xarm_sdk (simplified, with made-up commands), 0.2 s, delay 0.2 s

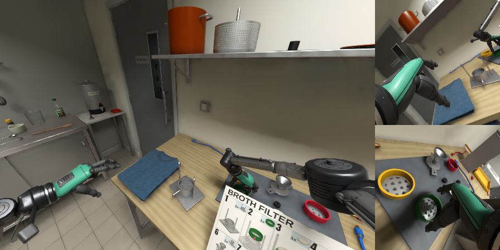R 491 -351 79, 1 2 -100, -30 -95 -2, 96, tips 15 -11 123, 24 105 124, 6 105 125, -10 40 66, -21 39 60. L 449 249 285, 48 -48 -74, -52 52 -67, 96, tips 15 12 123, 24 -105 124, 6 -106 125, -10 -40 66, -21 -39 60. Base. Camera 91 -11 683, 88 -11 -46, -12 -99 0
right.set_servo_cartesian([490.6, -350.7, 78.8, -179.1, -0.1, -17.4])
right.set_gripper_position(850)
right.move_thumb(15.0, -11.3, 123.0)
right.move_index(23.8, 105.4, 124.3)
right.move_middle(6.2, 105.5, 125.3)
right.move_ring(-9.7, 39.9, 66.0)
right.move_little(-21.2, 39.4, 59.6)
left.set_servo_cartesian([448.7, 249.1, 284.9, -137.6, 0.0, -135.0])
left.set_gripper_position(850)
left.move_thumb(15.1, 12.3, 123.0)
left.move_index(23.8, -105.4, 124.3)
left.move_middle(5.9, -106.1, 125.3)
left.move_ring(-9.7, -39.8, 66.1)
left.move_little(-20.9, -38.9, 59.5)
base.move(0.0, 0.0, 0.0)

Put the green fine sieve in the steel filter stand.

right.set_servo_cartesian([489.3, -353.0, 46.0, -179.1, 0.0, -17.4])
right.move_thumb(14.9, -12.0, 123.1)
right.move_index(23.1, 105.6, 124.3)
right.move_middle(6.2, 105.3, 125.3)
right.move_ring(-9.7, 39.9, 65.9)
right.move_little(-21.0, 39.5, 59.7)
left.move_thumb(15.1, 12.0, 123.1)
left.move_index(23.1, -105.6, 124.3)
left.move_middle(6.0, -106.2, 125.3)
left.move_ring(-9.8, -39.9, 65.8)
left.move_little(-20.6, -38.9, 59.5)
